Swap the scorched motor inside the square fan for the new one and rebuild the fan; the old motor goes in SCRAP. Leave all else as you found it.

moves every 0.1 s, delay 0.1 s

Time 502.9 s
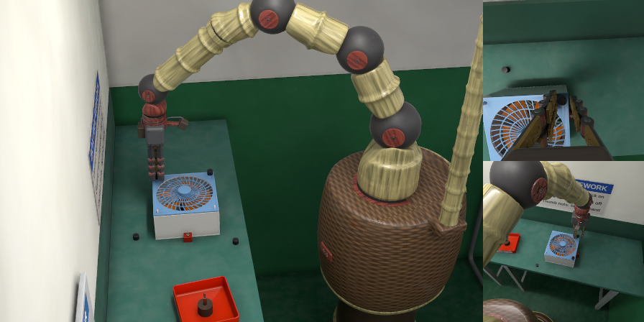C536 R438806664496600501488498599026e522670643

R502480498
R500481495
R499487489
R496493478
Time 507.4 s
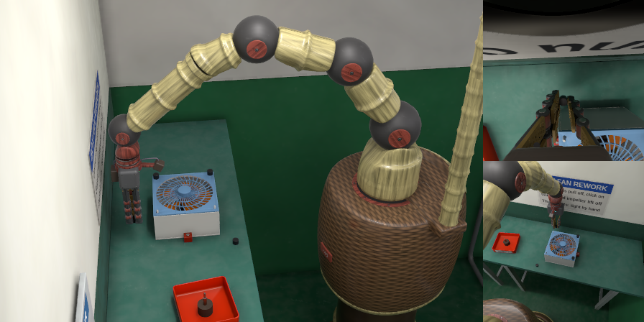C536 R427809623500600500487500599015e513676623

R522467502
R531479503
R534489503
R529501503
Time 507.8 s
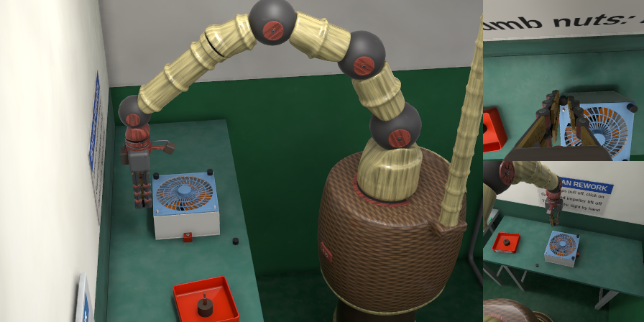C536 R438800624500600500487500599015e522666624

R520509502
R511511501
R505507500
hold
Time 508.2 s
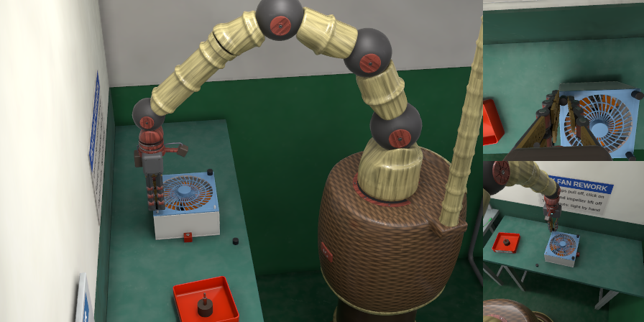C536 R443803625501600500487500599015e524666624

R502500499
hold
hold
hold
hold
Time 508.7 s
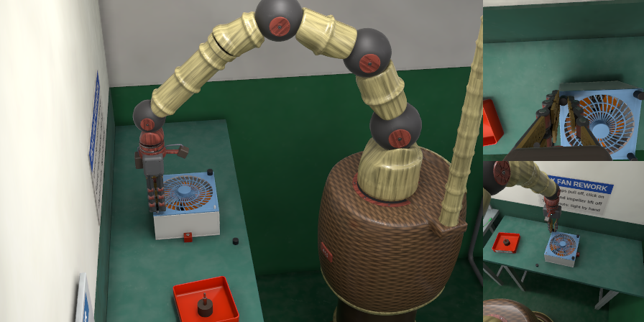C536 R443804625501600500487500599015e523666624

R501500500
R502502500
R502503500
R501503499
R501503499
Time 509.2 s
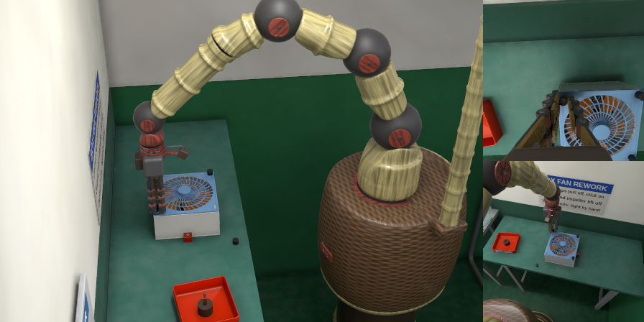C536 R443805625501600500487500599015e523667624

R501503499
R501501500
hold
R502500500
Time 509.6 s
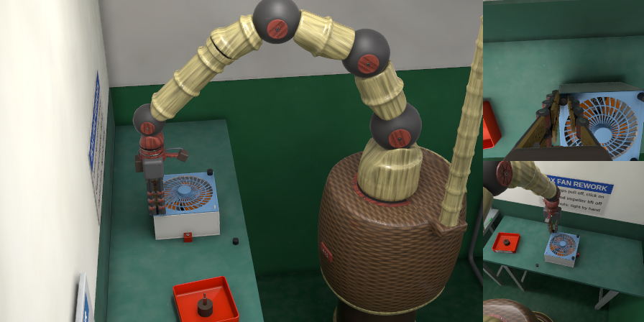C536 R443807625500600500487500599015e522667624

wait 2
R502503500
R503507500
R503510500
R504513500
